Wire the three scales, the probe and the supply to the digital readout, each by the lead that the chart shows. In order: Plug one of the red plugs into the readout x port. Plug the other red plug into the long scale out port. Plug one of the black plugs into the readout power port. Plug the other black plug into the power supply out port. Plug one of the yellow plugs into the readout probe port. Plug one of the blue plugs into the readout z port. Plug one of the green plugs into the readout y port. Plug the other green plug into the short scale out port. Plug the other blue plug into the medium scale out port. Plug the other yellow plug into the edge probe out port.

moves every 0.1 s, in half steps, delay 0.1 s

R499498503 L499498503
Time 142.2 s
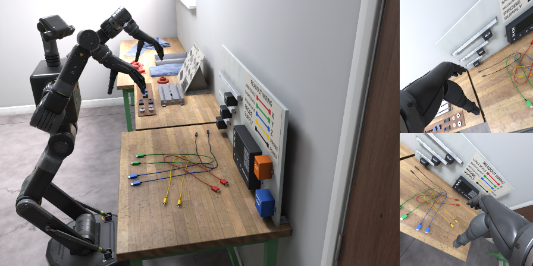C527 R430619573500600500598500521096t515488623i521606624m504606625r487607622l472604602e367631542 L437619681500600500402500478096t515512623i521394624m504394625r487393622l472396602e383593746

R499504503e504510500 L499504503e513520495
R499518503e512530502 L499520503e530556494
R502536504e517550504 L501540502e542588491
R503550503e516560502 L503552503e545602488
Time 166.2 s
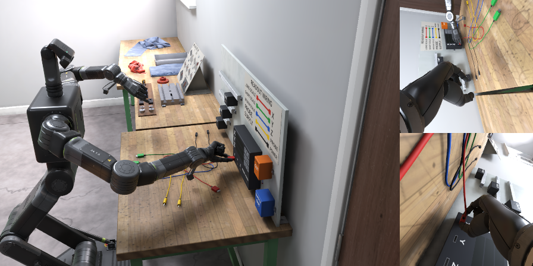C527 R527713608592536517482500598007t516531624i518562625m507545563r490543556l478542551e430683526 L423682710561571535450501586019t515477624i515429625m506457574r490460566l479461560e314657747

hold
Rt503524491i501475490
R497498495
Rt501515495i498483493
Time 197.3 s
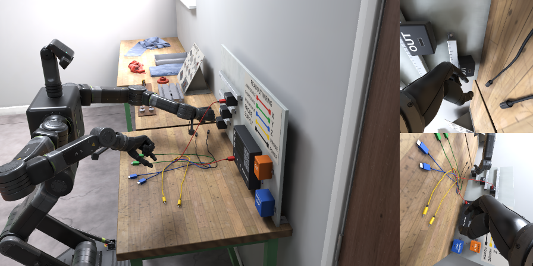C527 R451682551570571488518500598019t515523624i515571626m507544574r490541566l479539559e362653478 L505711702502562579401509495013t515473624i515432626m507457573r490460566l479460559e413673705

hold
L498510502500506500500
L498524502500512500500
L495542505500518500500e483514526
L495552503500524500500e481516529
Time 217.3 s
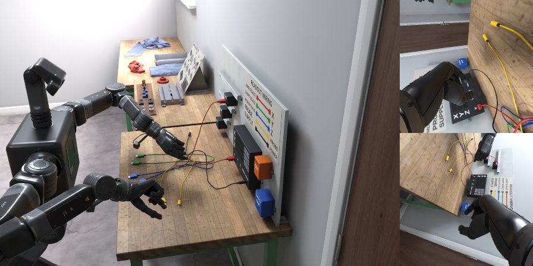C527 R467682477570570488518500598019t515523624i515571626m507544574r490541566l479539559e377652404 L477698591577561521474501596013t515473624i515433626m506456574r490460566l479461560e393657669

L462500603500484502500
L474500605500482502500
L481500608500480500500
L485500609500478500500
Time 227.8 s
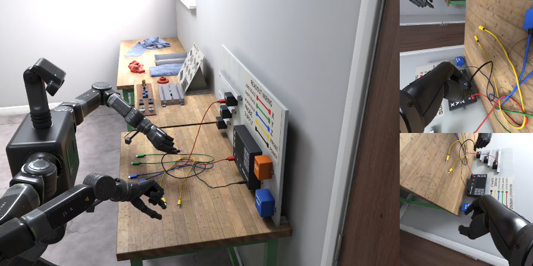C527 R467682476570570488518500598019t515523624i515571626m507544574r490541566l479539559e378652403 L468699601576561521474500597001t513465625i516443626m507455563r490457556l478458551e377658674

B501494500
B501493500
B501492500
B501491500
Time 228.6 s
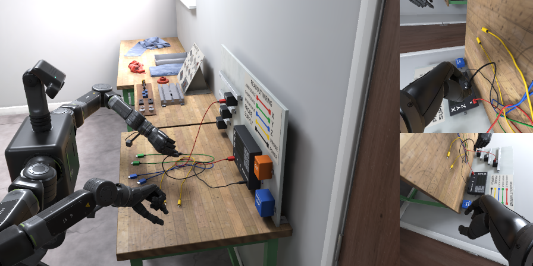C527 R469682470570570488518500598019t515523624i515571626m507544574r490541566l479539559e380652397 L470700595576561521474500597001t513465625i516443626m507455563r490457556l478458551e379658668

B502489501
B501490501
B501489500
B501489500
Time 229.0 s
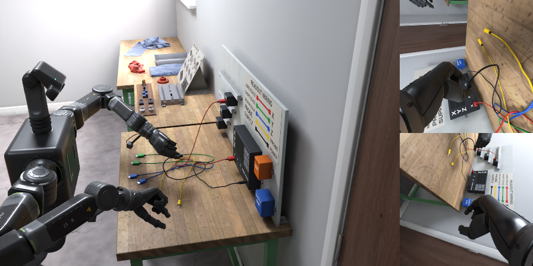C527 R471682466570570488517500598019t515523624i515571626m507544574r490541566l479539559e382652393 L471700591576562521474500596001t512465625i516443626m507455563r490457556l478458551e380658664

B502489500
B502490500
B501490500
B501490500
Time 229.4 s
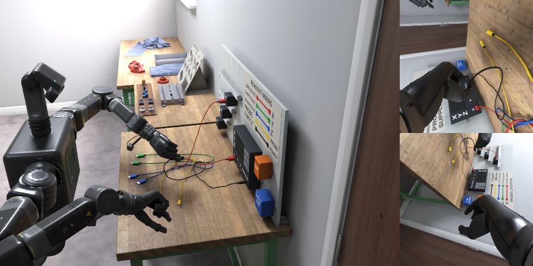C527 R473682461570570488518500598019t515523624i515571626m507544574r490541566l479539559e383652389 L473700586576561521474500596001t512465625i516443626m507455563r490457556l478458551e382658660

B501491500
B501492500
B501492500
B501492500
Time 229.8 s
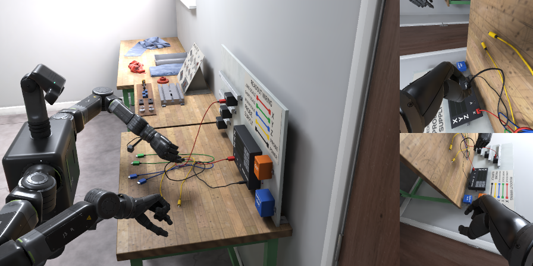C527 R474682458570570488517500598019t515523624i515571626m507544574r490541566l479539559e384652385 L474699583576561521474500596001t511465625i516443626m507455563r490457556l478458551e383658656

B501494500
B501495500
B501496500
B501496500
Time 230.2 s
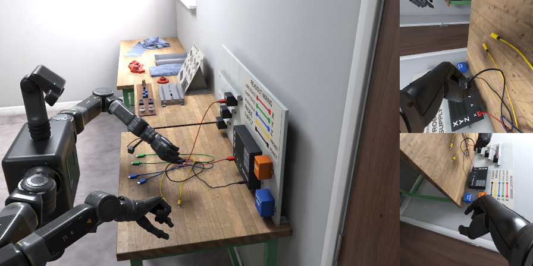C527 R474682455570570488517500598019t515523624i515571626m507544574r490541566l479539559e385652382 L475700580576561521474500596001t511465625i516443626m507455563r490457556l478458551e384658653

hold
hold
hold
hold
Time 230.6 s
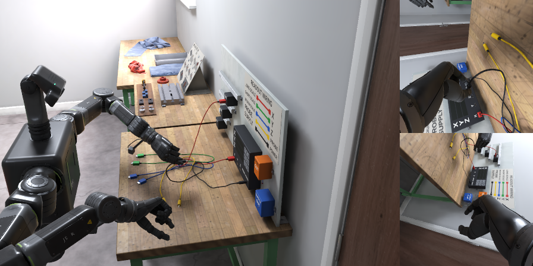C527 R475682454570570488517500598019t515523624i515571626m507544574r490541566l479539559e385652381 L475700579576561521474500596001t511465625i516443626m507455563r490457556l478458551e384658652

hold
hold
hold
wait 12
L514502478
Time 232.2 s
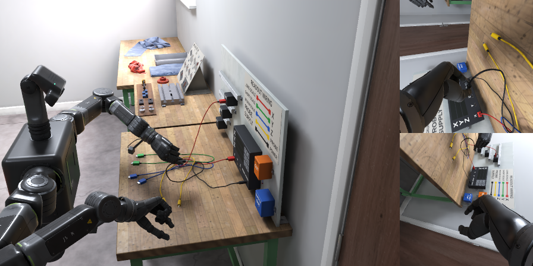C527 R475682455570570488517500598019t515523624i515571626m507544574r490541566l479539559e385652381 L475700579576561521474500596001t511465625i516443626m507455563r490457556l478458551e384658653

L531506452500502500500
L547510427
L555514414500502500500
L559514405500502500500t504486496i503515494
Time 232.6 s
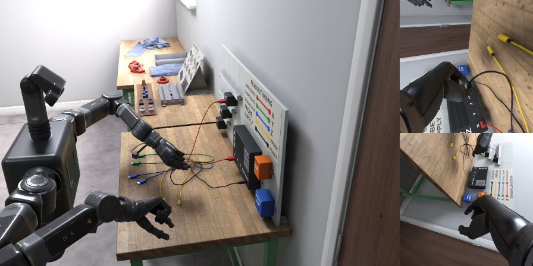C527 R475682455570570488518500598019t515523624i515571626m507544574r490541566l479539559e385652381 L482701569576562520475500597001t511465625i516443626m507455563r490457556l478458551e395660649

L559512405500504500500t504484495i503518493
L559512407t504481494i504520492e594514427
L557512406498504500500t504478492i504521491e584512425
L558514409t505476491i502523490e577514420
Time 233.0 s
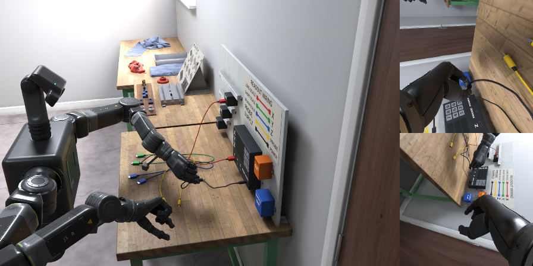C527 R475682454570570488518500598019t515523624i515571626m507544574r490541566l479539559e385652381 L494704549576562519476499597000t511464624i522445626m507455563r490457556l478458551e417665636

L562516411498504498500t509476490i499524488e569516417
L571520419500504498500t513476490
L577526428500504498500i504524488
L585530444500504498500t514475491
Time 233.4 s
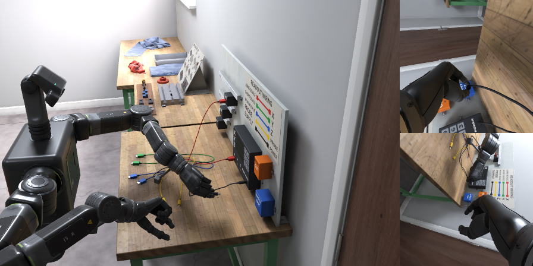C527 R475682454570571488518500598019t515523624i515571626m507544574r490541566l479539559e385652381 L508708531577562517479500598000t507464623i516445626m507455563r490457556l478458551e432667619

L589534456500506498500
L588528473499504496500
L577522487499504496500
L565518499
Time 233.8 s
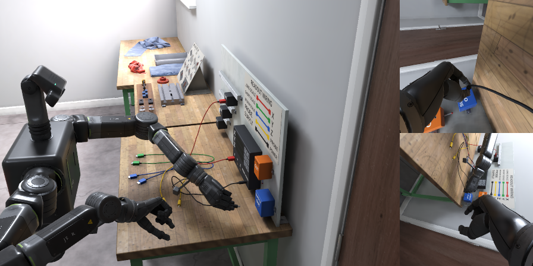C527 R475682454570571488518500598019t515523624i515571626m507544574r490541566l479539559e385652381 L526715522578561515481500598000t507464624i517446625m507455563r490457556l478458551e440669603

L554510507t515474490i504523489
L539506509
L527502509t514481493i502516493
Lt511486496i502510496
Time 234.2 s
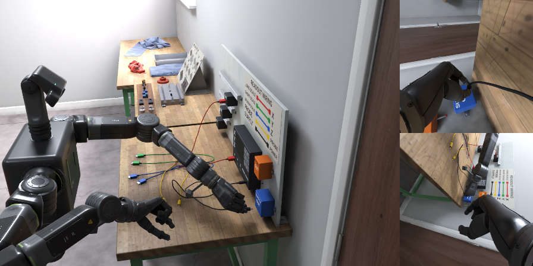C527 R475682454570570488518500598019t515523624i515571626m507544574r490541566l479539559e386652381 L536717522579560514483500598001t512465625i516445626m507455563r490457556l478458551e442668594

Lt506485495
L498496502t500486496i502512496
Lt498487496
hold
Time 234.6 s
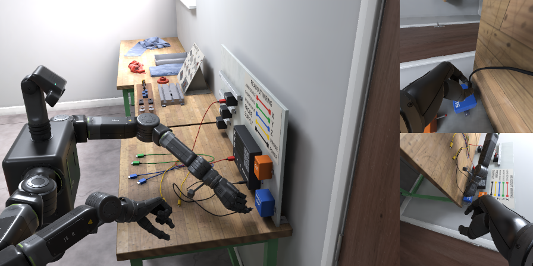C527 R475682454570571488517500598019t515523624i515571626m507544574r490541566l479539559e386652381 L537717523579560514483500598001t519465625i516443626m507455563r490457556l478458551e443667593

L500498502
hold
L500502500500508502500
L508498503500514500500t499487496i502514495e507454485
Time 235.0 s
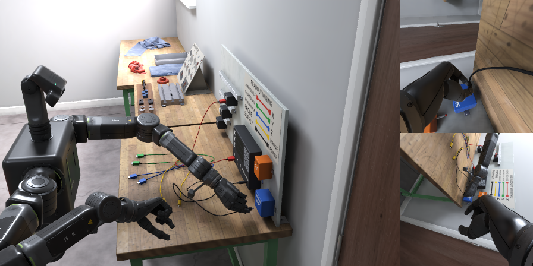C527 R475682454570571488517500598019t515523624i515571626m507544574r490541566l479539559e386652381 L537717523579560514483500599001t517465625i516443626m507455563r490457556l478458551e443667593

L513494508e507460483
L511494508e504482487
L506498503e501500492
L506496503e501506494
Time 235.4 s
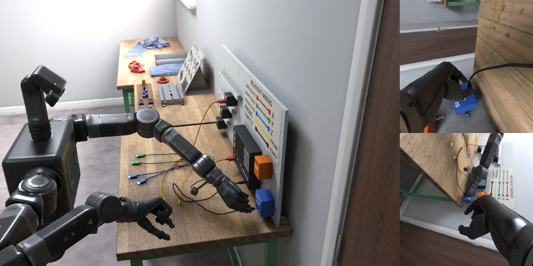C527 R475682454570570488518500598019t515523624i515571626m507544574r490541566l479539559e385652381 L540717523579560509489500599001t514465625i516443626m507455563r490457556l478458551e444660591

hold
hold
hold
Lt500487496
hold
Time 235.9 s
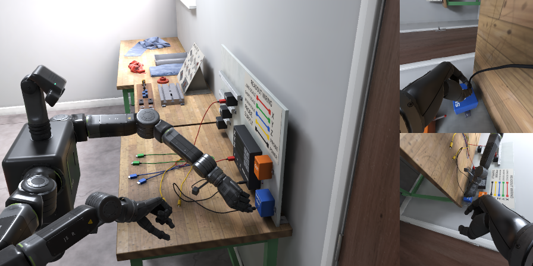C527 R475682454570570488517500598019t515523624i515571626m507544574r490541566l479539559e386652381 L540717524579560509489500599001t514465625i516443626m507455563r490457556l478458551e444661590

L496498501
hold
hold
L498496502
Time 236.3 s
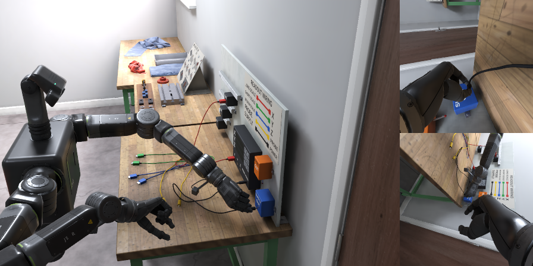C527 R475682454570571488517500598019t515523624i515571626m507544574r490541566l479539559e386652381 L540717523579560509489500599001t513465625i516443626m507455563r490457556l478458551e444661591

hold
hold
L500498502
L502498502e500506498
L502498502e500508498
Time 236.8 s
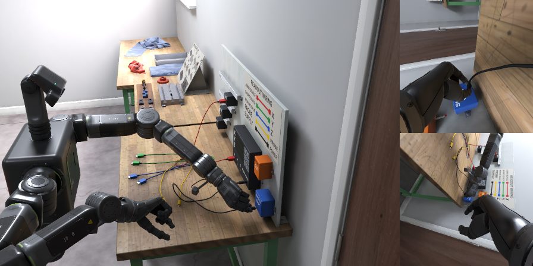C527 R475682454570571488517500598019t515523624i515571626m507544574r490541566l479539559e386652381 L540717524579560509488500599001t512465625i516443626m507455563r490457556l478458551e444661591

hold
hold
hold
L502498502
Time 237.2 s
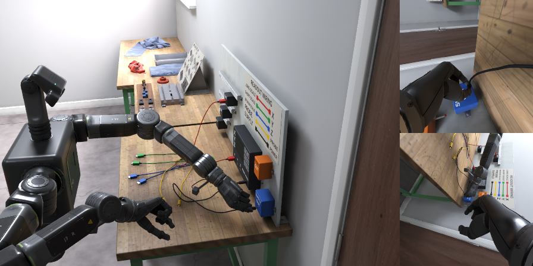C527 R475682454570570488517500598019t515523624i515571626m507544574r490541566l479539559e386652381 L540717524579560509489500599001t512465625i516443626m507455563r490457556l478458551e444662591

L504498503
hold
Lt501485495i503517493
Lt501483494i503519492
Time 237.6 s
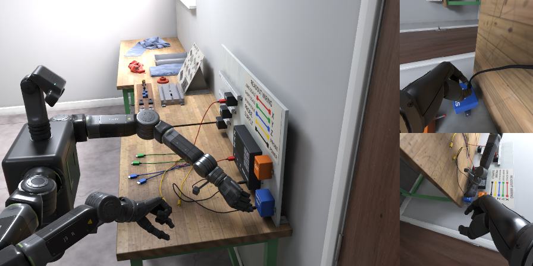C527 R475682454570570488517500598019t515523624i515571626m507544574r490541566l479539559e386652381 L541717524579560509488500599001t513465625i516443626m507455563r490457556l478458551e444662590

Lt502480493i504521491
Lt502477491i504522490
Lt503474489i505525488
L504498503
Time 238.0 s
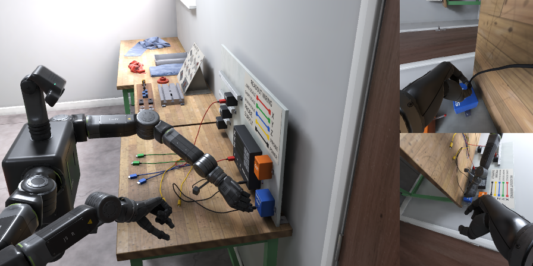C527 R475682454570570488517500598019t515523624i515571626m507544574r490541566l479539559e385652381 L541717524579560509488500599001t513465625i517444626m507455563r490457556l478458551e444662590

Lt503475490
L506498501
L506498503
hold
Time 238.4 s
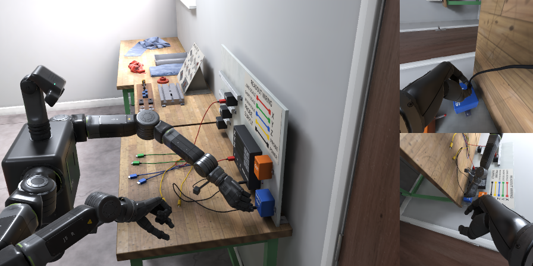C527 R475682454570570488517500598019t515523624i515571626m507544574r490541566l479539559e385652381 L542717524579560509488500599000t513465624i516444626m507455563r490457556l478458551e444662590

hold
hold
L504500503t504469486i506531484
L504500501t504467485i506532482
L508500501
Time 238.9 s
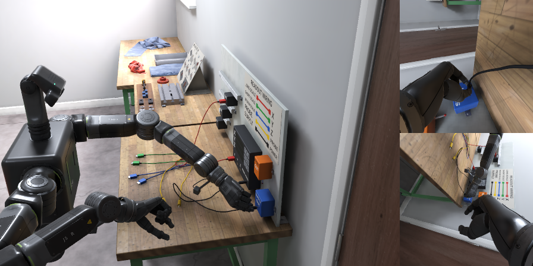C527 R475682454570570488518500598019t515523624i515571626m507544574r490541566l479539559e385652381 L542717524579560509488500599000t513465624i516444626m507455563r490457556l478458551e444662589

L510500502
L511500504
L513500504
L512500502
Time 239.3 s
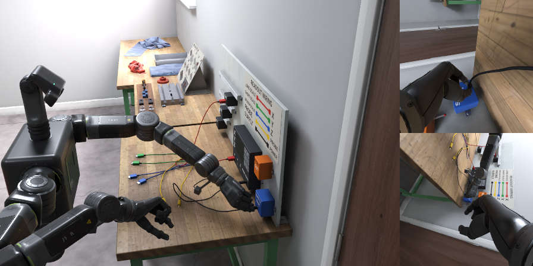C527 R474682454570570488517500598019t515523624i515571626m507544574r490541566l479539559e385652381 L543717524579560509488500599000t513465624i517445625m507455563r490457556l478458551e444663588

hold
hold
hold
L510500504
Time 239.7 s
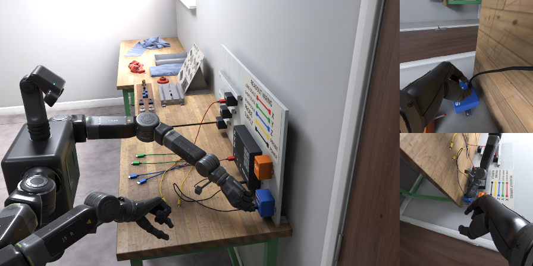C527 R474682454570570488517500598019t515523624i515571626m507544574r490541566l479539559e385652381 L543717524579560509488500599000t513465624i517445625m507455563r490457556l478458551e444664588

L511500504t504466484i506533482
L513500506
L515498509i506533481
L515498505t506465483
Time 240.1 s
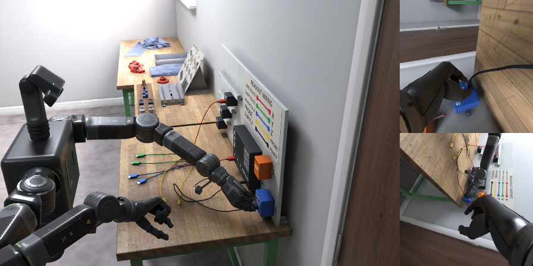C527 R474682454570570488518500598019t515523624i515571626m507544574r490541566l479539559e385652381 L543717524579561509488500599000t514465624i517445626m507455563r490457556l478458551e444665587

L514500502
L514504502
hold
hold
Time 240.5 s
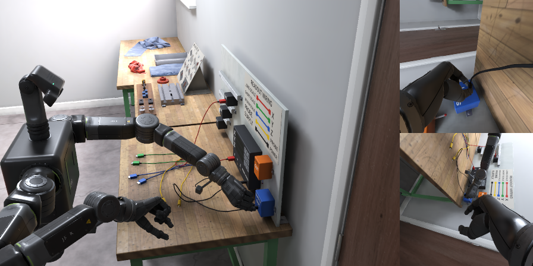C527 R474682454570570488517500598019t515523624i515571626m507544574r490541566l479539559e386652381 L544716524579560509488500599000t515465625i517445625m507455563r490457556l478458551e444665587

L513504506
hold
hold
L505504505t504467485i506530484
L499504504t503470487i505527486
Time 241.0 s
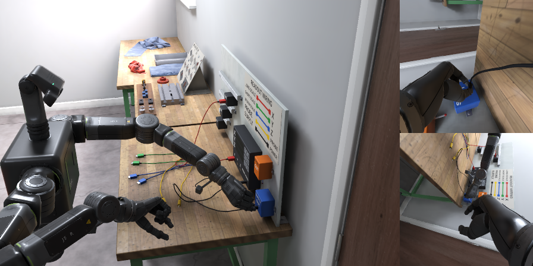C527 R474682454570570488518500598019t515523624i515571626m507544574r490541566l479539559e386652381 L544716524579560509489500599000t516465624i517445625m507455563r490457556l478458551e444665587

L496504501t503473489i505525488
L492504501t503474490i505523489
L490504500t503476491i504522490
Li504522490e499504504
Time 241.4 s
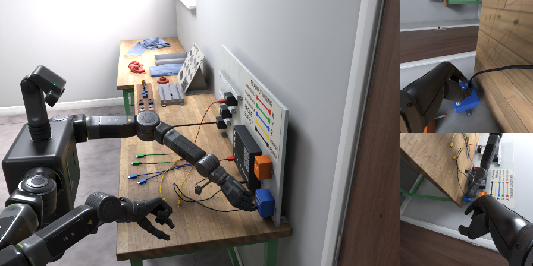C527 R475682454570571488518500598019t515523624i515571626m507544574r490541566l479539559e385652381 L543716524580560509488500599000t514465624i516445626m507455563r490457556l478458551e444663589

L492500499t504477492i504521491
Lt504478492
Li503520491
hold
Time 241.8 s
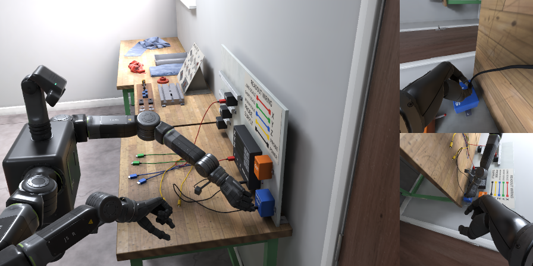C527 R475682454570571488518500598019t515523624i515571626m507544574r490541566l479539559e386652381 L543717524580560509488500599001t513465625i516444626m507455563r490457556l478458551e444663589

Lt505479492
hold
L498496502500500500500
hold
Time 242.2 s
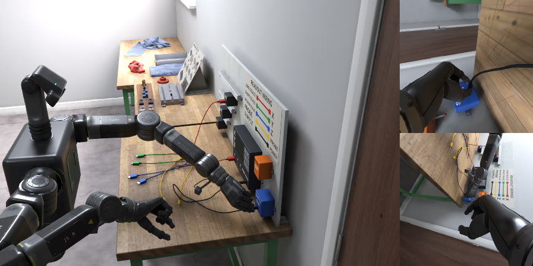C527 R475682454570571488517500598019t515523624i515571626m507544574r490541566l479539559e385652381 L543717524580560509488500599000t514465625i520444626m507455563r490457556l478458551e444663589

L496498501
hold
L498498502500500500500t505480493
hold
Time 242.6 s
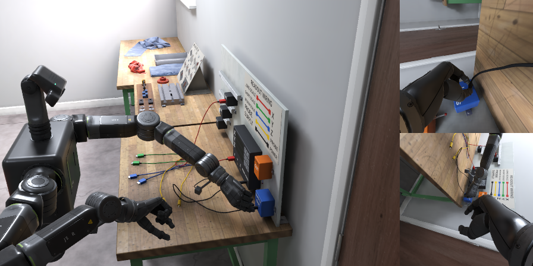C527 R475682454570571488518500598019t515523624i515571626m507544574r490541566l479539559e385652381 L543716524580559510488500599000t516465625i521444626m507455563r490457556l478458551e444663589

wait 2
L498498502
hold
Lt506479492i499521490
hold
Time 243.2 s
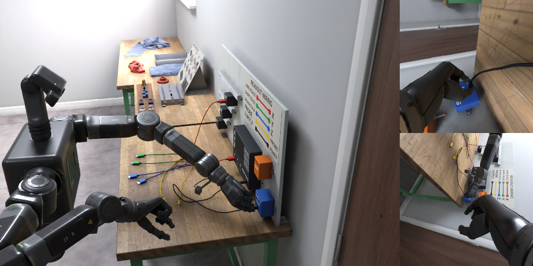C527 R475682454570571488518500598019t515523624i515571626m507544574r490541566l479539559e385652381 L543716524580559510488500599000t516465625i521444626m507455563r490457556l478458551e444663589

hold
Lt503488497i500512496
Lt500499500i501501500
Lt500501500i502499500
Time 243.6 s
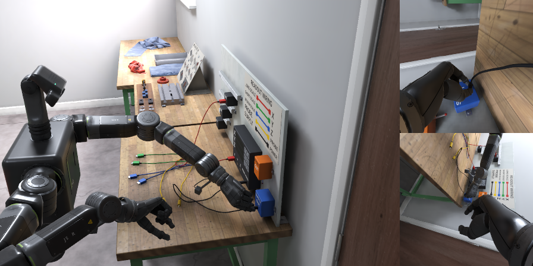C527 R475682454570571488517500598019t515523624i515571626m507544574r490541566l479539559e386652381 L543716524580560510488500599001t516465625i518444626m507455563r490457556l478458551e444663589

Lt501501500i502499500
Lt501502499i501499499
Lt500502500i500498500
Lt500507499i499492499m500501504r500501502l500501501
Lt500504500i497493500m500502507r500502506l501502505
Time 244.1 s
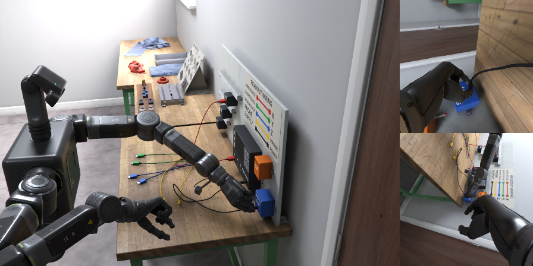C527 R475682454570571488517500598019t515523624i515571626m507544574r490541566l479539559e386652381 L543716524580560510488500599005t516468625i520441626m507455563r490457556l478458551e444663589

Lt499502500i497496500m500502508r500501504l500502504
Li497500500m500500506r500502504l501502504
L488492500t499500500i498500500m500499504r500501505l500501505
L463482494500500502500m500500502
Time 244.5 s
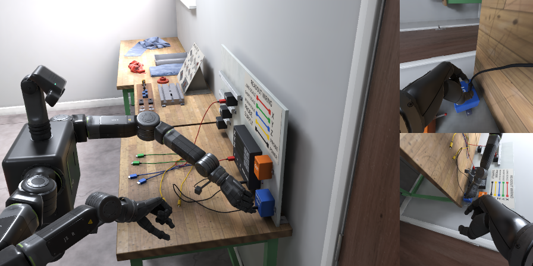C527 R475682454570571488517500598019t515523624i515571626m507544574r490541566l479539559e386652381 L543716524580560510488500599011t515472625i516435626m507457571r490459561l478460555e444663589

L437468491499498504500m500500502r500499503
L418454494499492504500r500500502
L412448513499488504500t500504500i499496500r500500501
L416452540500486502500t500505500i499495500
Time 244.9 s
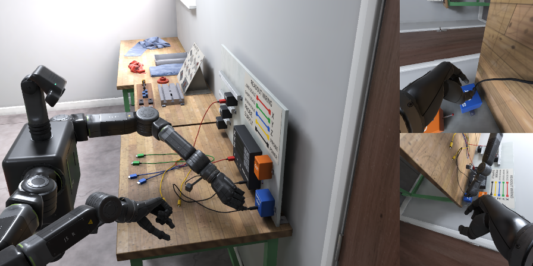C527 R475682454570571488517500598019t515523624i515571626m507544574r490541566l479539559e386652381 L532711523578561511486500599011t515472625i515434626m507457574r490460565l478461559e442662598

L422462564499488504500
L426472577499490504500
L429476581499490504500
L429478583499490504500
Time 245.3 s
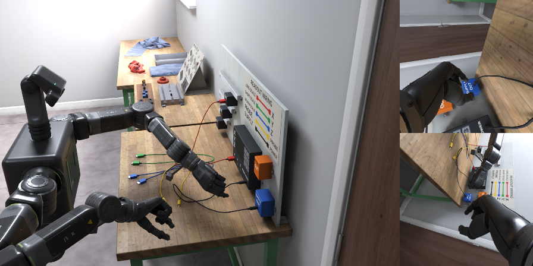C527 R475682455570570488517500598019t515523624i515571626m507544574r490541566l479539559e385652381 L516703533576563517478500597018t515477625i515430626m507456574r490460566l478461559e435661615

L431478583499492504500e442480575
L431478583499492504500
L429480585499492504500
L429478585499490504500
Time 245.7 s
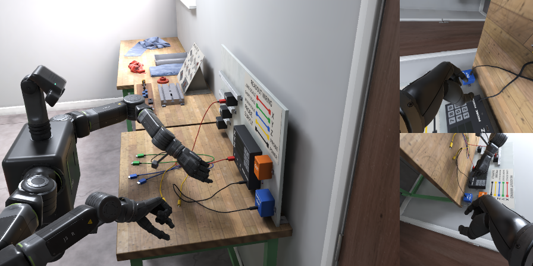C527 R475682454570571488517500598019t515523624i515571626m507544574r490541566l479539559e385652381 L501698550574564521472501596019t515477625i515430626m507456574r490460566l478461559e422658631

L430478585501490506500
L431480583501492506500
L431480581499492504500
L431480581499492504500
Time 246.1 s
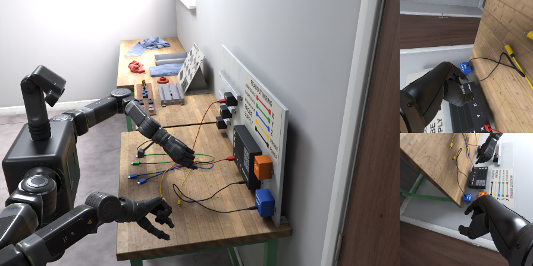C527 R475682454570570488517500598019t515523624i515571626m507544574r490541566l479539559e385652381 L487694567571566526465500594019t515477625i515430626m507456574r490460566l478461559e405656644

L433478584499490504500
L433476584499490504500
L433478582499492504500
L433478582499492504500
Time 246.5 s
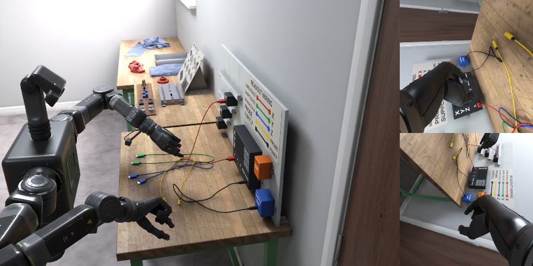C527 R475682455570570488517500598019t515523624i515571626m507544574r490541566l479539559e385652381 L474690581568567529460500592019t515477625i515430626m507456574r490460566l478461559e384655653

L433478582499492504500
L433478580497490504500
L438478577497490504500
L443482569499492504500
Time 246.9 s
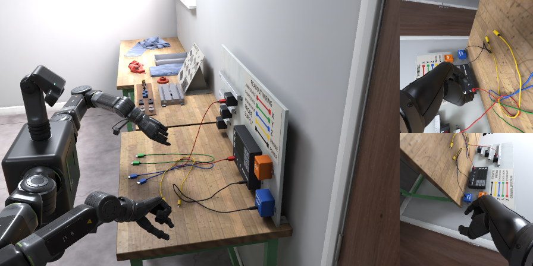C527 R475682455570570488517500598019t515523624i515571626m507544574r490541566l479539559e385652381 L458685600565569533454500589019t515477625i515430626m507456574r490460566l478461559e358656655

L453484559499494504500e419518486
L466488547499496504500e440518486
L480492531500496502500e463512490
L491496515e483504495
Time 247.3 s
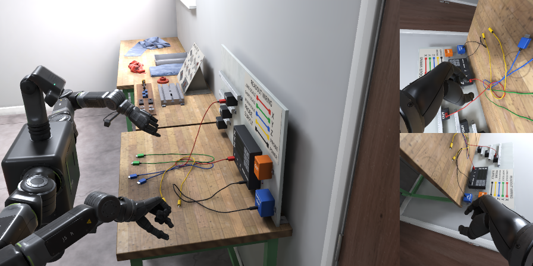C527 R474682455570570488517500598019t515523624i515571626m507544574r490541566l479539559e385653381 L447682612562570535450500587019t515477625i515430626m507456574r490460566l478461559e340660652

Le494502499
L502500500
hold
hold
B495504500
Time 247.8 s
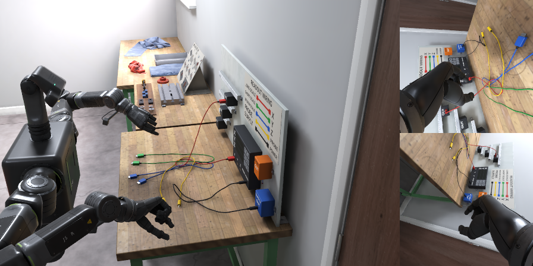C527 R475682455570570488517500598019t515523624i515571626m507544574r490541566l479539559e386653381 L446681614561571536449500586019t515477625i515430626m507456574r490460566l478461559e338660651

B486512500
B475522500
B466530500
B458537500
